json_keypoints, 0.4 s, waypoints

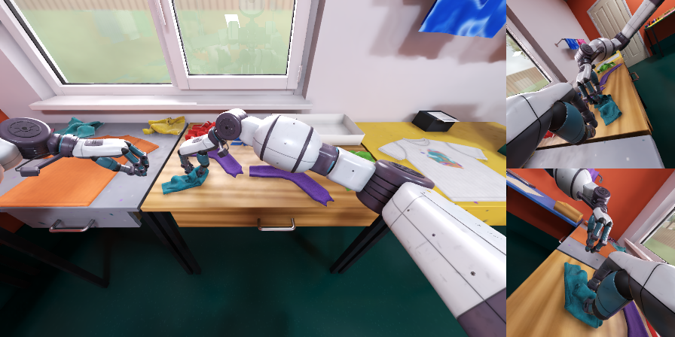R 727 221 792, 2 21 -98, 13 97 21, 8, tips 21 39 154, 30 69 156, 6 65 155. L 691 391 826, 15 -33 -93, -35 86 -37, 0, tips 19 -52 152, 31 -65 155, 6 -65 154. Base. Head 0 42. Camera 265 0 1223, 74 0 -67, 0 -100 0
{"right": {"points": [724.8, 196.0, 909.2, 724.9, 207.5, 789.0, 728.6, 234.5, 794.8], "thumb": [21.4, 38.8, 153.8], "index": [29.5, 69.1, 155.9], "middle": [5.6, 65.1, 155.3]}, "left": {"points": [672.6, 430.8, 937.5, 687.2, 399.4, 822.1, 694.3, 382.2, 829.5], "thumb": [19.2, -51.8, 152.4], "index": [30.6, -64.6, 154.6], "middle": [6.1, -65.3, 154.4]}, "base": [0.0, 0.0, 0.000], "head": [0.001, 0.732]}

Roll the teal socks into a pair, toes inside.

{"right": {"points": [724.9, 199.5, 905.9, 725.4, 211.2, 786.1, 728.1, 230.7, 789.7], "thumb": [24.3, 70.0, 142.8], "index": [28.8, 45.8, 146.9], "middle": [6.4, 52.9, 149.6]}, "left": {"points": [672.7, 432.2, 937.1, 687.5, 400.9, 821.7, 694.9, 383.2, 829.4], "thumb": [21.1, -53.9, 152.2], "index": [30.3, -61.7, 153.5], "middle": [6.3, -65.0, 154.0]}, "base": [-0.1, 0.0, 0.000], "head": [-0.005, 0.735]}
